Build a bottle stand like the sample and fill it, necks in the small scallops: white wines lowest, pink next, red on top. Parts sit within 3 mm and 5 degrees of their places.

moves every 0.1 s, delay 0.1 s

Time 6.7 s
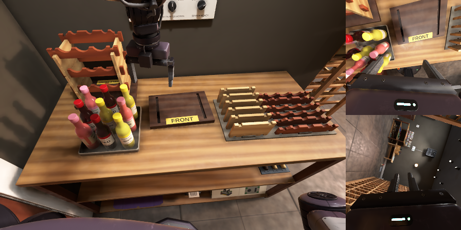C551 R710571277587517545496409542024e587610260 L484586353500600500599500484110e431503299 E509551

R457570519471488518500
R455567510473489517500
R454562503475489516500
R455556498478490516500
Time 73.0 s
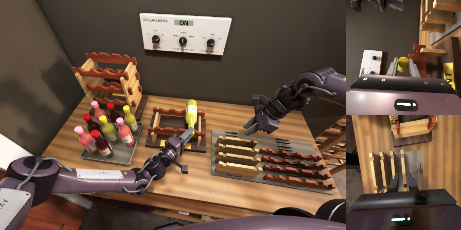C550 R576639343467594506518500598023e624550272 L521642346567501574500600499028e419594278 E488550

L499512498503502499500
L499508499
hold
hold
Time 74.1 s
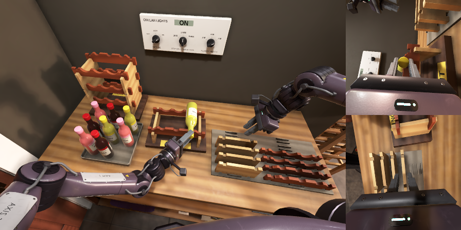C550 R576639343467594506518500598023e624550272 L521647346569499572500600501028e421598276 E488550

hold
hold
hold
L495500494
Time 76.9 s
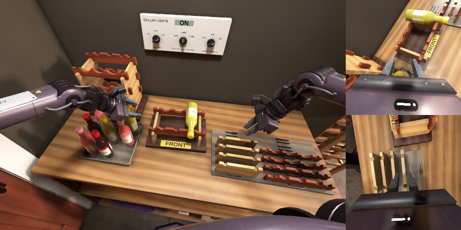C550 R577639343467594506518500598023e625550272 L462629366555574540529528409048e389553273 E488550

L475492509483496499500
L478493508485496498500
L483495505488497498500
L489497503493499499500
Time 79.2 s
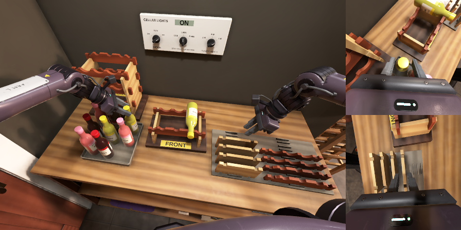C550 R577639343467594506518500598023e625550271 L450637370555581521536500407048e400554282 E488550

L499498499500500500460
L499499499500500500460
L499500499500500500460
hold
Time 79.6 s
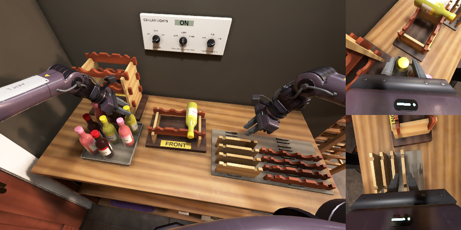C550 R577639343467594506518500598023e625550271 L450637371555581521536500407048e400554282 E488550

hold
L500499498501500500460
hold
L499499498500500500500
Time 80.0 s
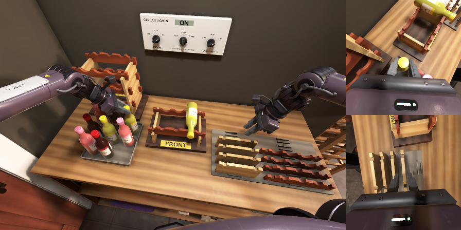C550 R577639343467594506518500598023e625550271 L450637370555581522536500407028e400554282 E488550

hold
hold
hold
hold
L500490498
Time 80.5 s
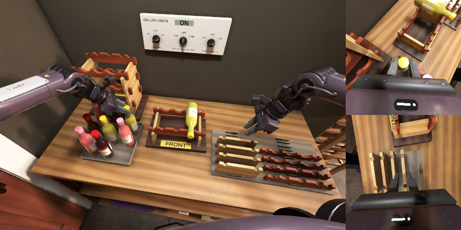C550 R577639343467594506518500598023e625550271 L450637370555581521536500407028e400554282 E488550

L501481498502501501500
L504479498506502502500e495486496
L507483495509502503500e490490492
L511486494513503504500e488496489
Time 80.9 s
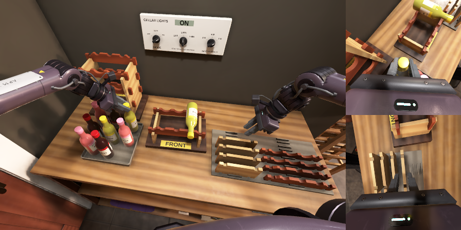C550 R577639343467594506518500598023e625550271 L451631370553581525535506406028e398551280 E488550

L513488495515505504500e489498490
L515490495516505504500
L515493495516505504500
L516492496517505504500
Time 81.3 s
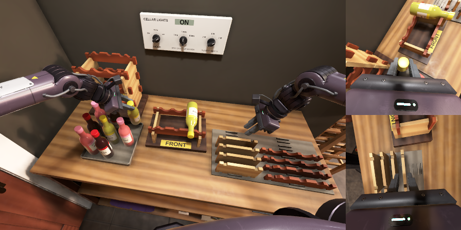C550 R577638343467594506518500598023e625550271 L458626368549577540528530409028e392548275 E488550

L516494496517505504500
L515494496517504504500
L515494496517504504500
L515494496517505503500e498503499
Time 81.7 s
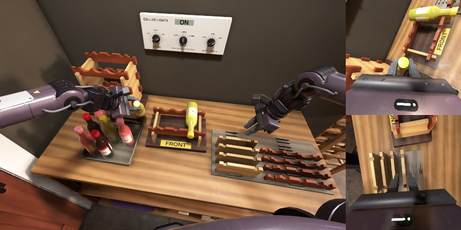C550 R577638343467594506518500598023e625550271 L465624367547568556519554418028e388550272 E488550

Re498497505 L515495496517505503500e500505500
L515496496517504503500
L517497494517504502500
L519499493517505502500
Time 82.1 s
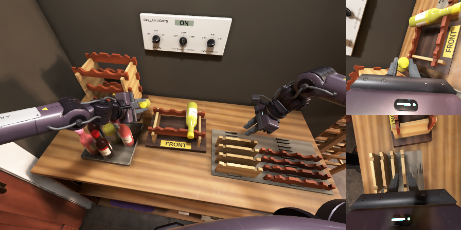C550 R577639343467594506518500598023e625550271 L472623366549554569511574434028e387553271 E488550

L520501491517505502500
L523504488517506502500
L525507486517506501500
L527510484518506500500e515524510
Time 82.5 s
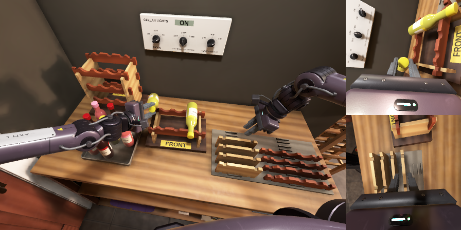C550 R577639343467594506518500598023e625550271 L482625363553537576503589454028e389560271 E488550

L528512482518506500500
L529513480517507500500
L530514480517507500500
L529517480517506499500
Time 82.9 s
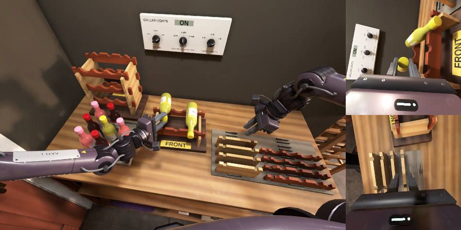C550 R576639343467594506518500598023e624550271 L495632355561518577499598478028e396572275 E488550

L527519480516506499500
L519518485512504499500
L511515491508502499500
L504509495e513510501
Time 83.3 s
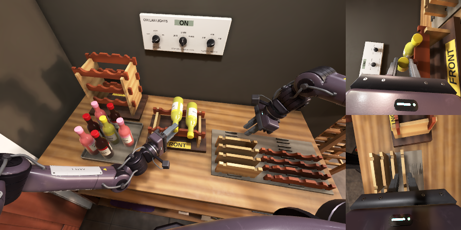C550 R576639343467594506518500598023e624550272 L505640348567502574500600498028e407587276 E488550

hold
hold
hold
L499497499502500500500
hold
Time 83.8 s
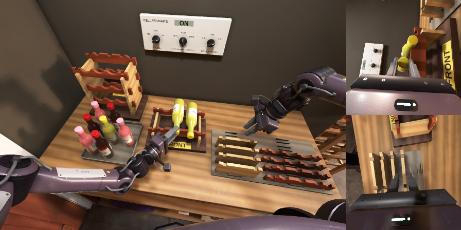C550 R576639343467594506518500598023e624550272 L506643348567501574500600499028e410589276 E488550

L500498499502500499500
hold
hold
L499498498502500500500
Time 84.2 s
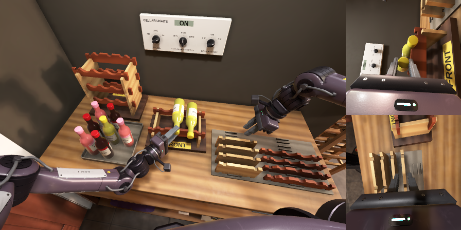C550 R576639343467594506518500598023e624550272 L506642348567500574500600499028e410590276 E488550

hold
L499502499
L498509499503500499500
L499511498e507515493
L499509498e503513492
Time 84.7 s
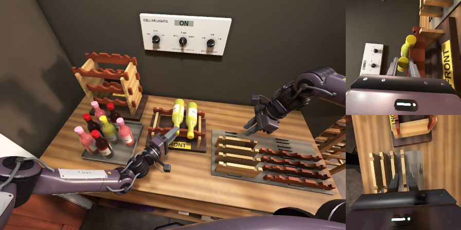C550 R576639343467594506518500598023e624550272 L506645348567499574500600501028e411592276 E488550

L498505499e501508494
Le501503497
L499499499
hold
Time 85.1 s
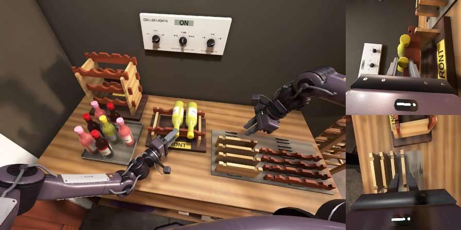C550 R576639343467594506518500598023e624550272 L506647348567499574500600501028e411595273 E488550

hold
L499499499500500500520
hold
hold
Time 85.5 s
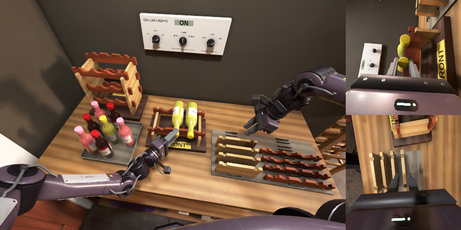C550 R576639343467594506518500598023e624550272 L506647348567499574500600501028e411595274 E488550

hold
hold
hold
L495499493
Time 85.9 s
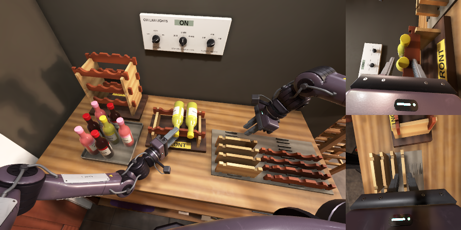C550 R576639343467594506518500598023e624550272 L505647348567499574500600501048e412595274 E488550

L488498485
L482497482499500500500
L481495485497500500500
L480493491493500501500
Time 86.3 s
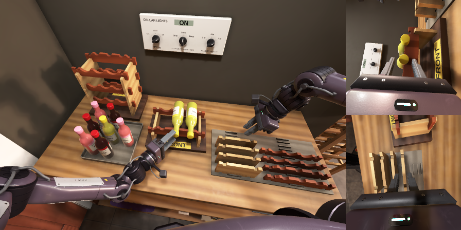C550 R576639343467594506518500598023e624550272 L501647343567500574500600500048e407594271 E488550

L478490496488499501500e472477492
L476488500485498501500e469474488
L475486502484498501500
L475486502483498502500
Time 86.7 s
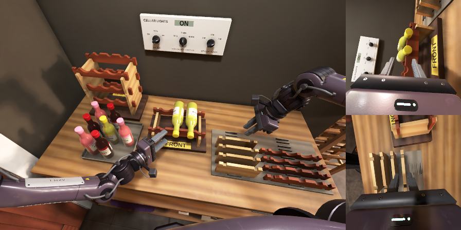C550 R576639343467594506518500598023e624550272 L492644342566513574499599484048e395585267 E488550

L475486502482498502500
L475487502482499501500
L475487503482499501500
L475488503483498501500
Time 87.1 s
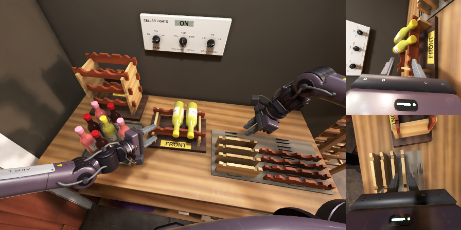C550 R576639343467594506518500598023e624550272 L481638343563534570498591458048e384570263 E488550

L474489503483498502500
L473490504482499501500e494472497
L472491505482499501500e497477499
L471493505482499501500e498481499
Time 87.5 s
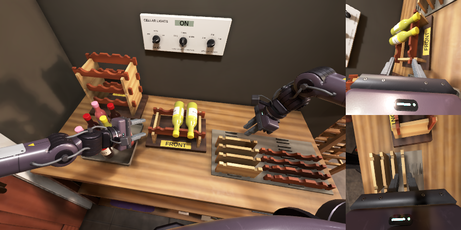C550 R577639343467594506518500598023e625550272 L470633345561552560498577436048e379558259 E488550

L470494505482499500500
L470496505482499500500
L470496506482499500500
L470495506483499500500
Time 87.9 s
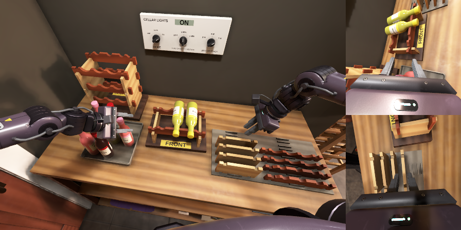C550 R577638343467594506518500598023e625550272 L457630348559567545499556417048e379550258 E488550

L469495506483499500500
L469496506482499500500
L470495507482500501500
L470495507482500501500e521488528
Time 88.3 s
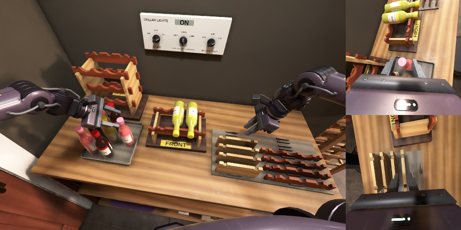C550 R577638343467594506518500598023e625550272 L443628351559576526501532405048e382546263 E488550

L470495508483499500500e526489530
L474496506485499500500
L480496504489499500500
L488497502493499500500
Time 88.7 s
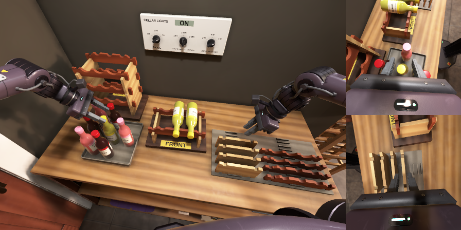C550 R577639343467594506518500598023e625550271 L431627354559581506501507400048e391542274 E488550

hold
hold
hold
hold
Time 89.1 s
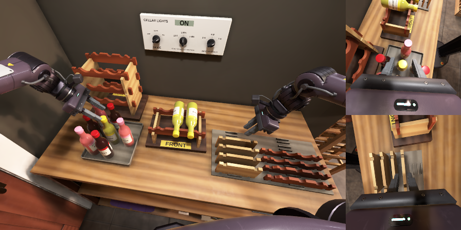C550 R577639343467594506518500598023e625550271 L428626355559581502502500400048e395541277 E488550

hold
L499511499
L499521499
L500524498
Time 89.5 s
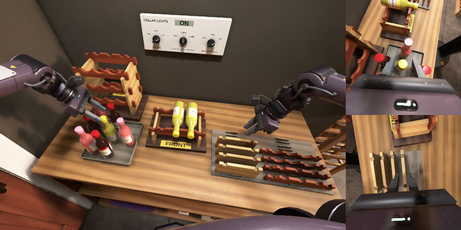C550 R577639343467594506518500598023e625550272 L428630356559581501502500400048e395543278 E488550

L500521498
L499512498
hold
hold
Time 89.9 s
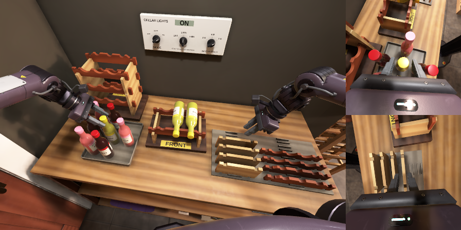C550 R577639343467594506518500598023e625550271 L428637355559581502502500400048e397548279 E488550

L500499498500500500460
L500500499500500500460
L500500499500500500460
hold
L499499498500500500462
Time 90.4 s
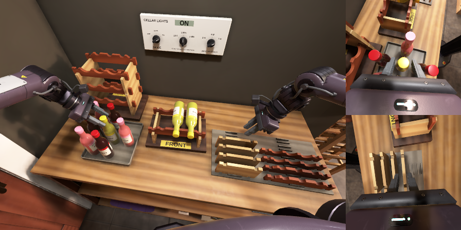C550 R577639343467594506518500598023e625550271 L428637356559581501502500400038e397548280 E488550

hold
hold
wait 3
L499488498
L500476497501500500500
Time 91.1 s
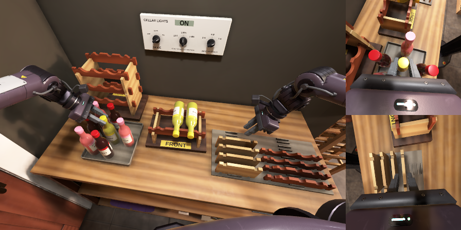C550 R577639343467594506518500598023e625550271 L428637356559581502502500400027e397548280 E488550

L501461495503501500500
L502451492505501500500
L505446490509502500500
L509449488513503499500
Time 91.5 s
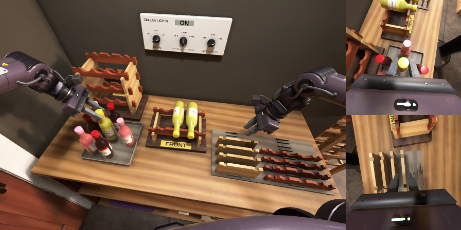C550 R577639343467594506518500598023e625550271 L429622354558581504502504400027e392539274 E488550

L514455490515503499500e480488470
L519463494517503499500e484492473
L525475498518503498500
L528486501518502498500
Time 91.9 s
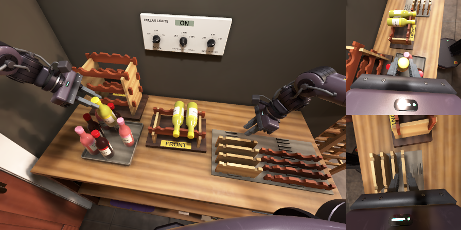C550 R577639343467594506518500598023e625550272 L435603351558579520497527404027e382533260 E488550

L529496501517502499500
L528503500518502499500
L527510499518502498500
L526513499518502498500
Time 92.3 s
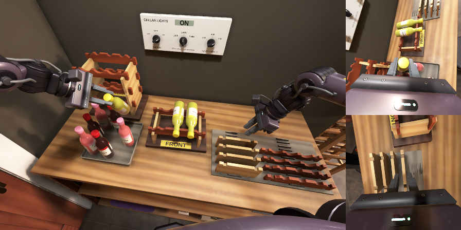C550 R577639343467594506518500598023e625550272 L446600352560571536495549413027e378537253 E488550

L526516498518501499500
L526518498519501499500e501516505
L526520498519502498500
L526521497518502498500
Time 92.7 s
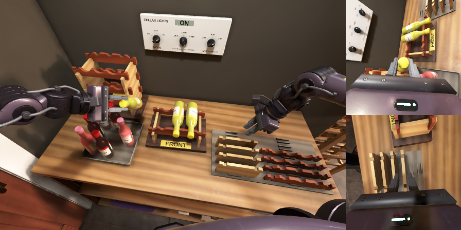C550 R577639343467594506518500598023e625550272 L459608352563555555495573432027e376545252 E488550

L525522496518501499500
L525522497519501499500
L525523497519501498500
L526524496518501498500
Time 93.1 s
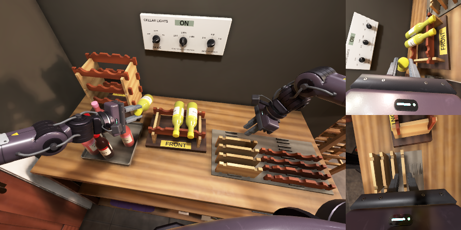C550 R577639343467594506518500598023e625550272 L471617351565537567496589455027e378556257 E488550

L526525496518501498500
L525526496519501498500e526540521
L525529495519501499500
L524531495517501499500
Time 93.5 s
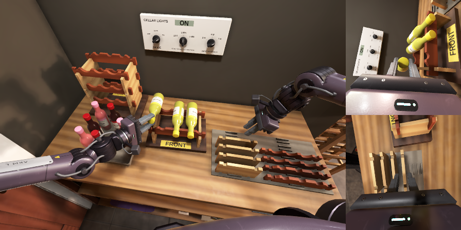C550 R577639343467594506518500598023e625550272 L482628351566515573498598481027e387572265 E488550

L516528495512501498500
L508521497507501499500
L502511498504500500500
hold
